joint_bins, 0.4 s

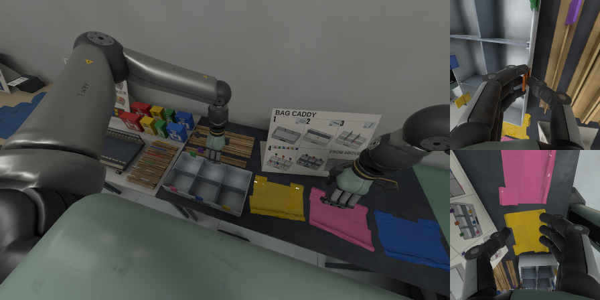R joints 123 54 -126 132 -72 8 -16, 400 -265 932, 0 0 -100, -100 0 0, 50, tips 0 -35 145, 23 33 146, 0 33 146, -23 33 146. L joints 101 29 -120 102 -69 17 -22, 458 169 842, -23 1 -97, 97 -3 -23, 4, tips 0 12 144, 23 -4 145, 0 -10 147, -23 -4 145. Torso joints 706. Base. Head 17 54. Camera 124 21 1423, 55 17 -82, 29 -96 0

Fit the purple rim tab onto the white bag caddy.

128 128 128 128 128 128 128 101 128 128 128 128 128 128 128 128 128 128 128 128 128 128 128 128 128 128 128 52 128 135 128 128 118 129 128 122 127 128 119 129 128 128 128 128 128 128
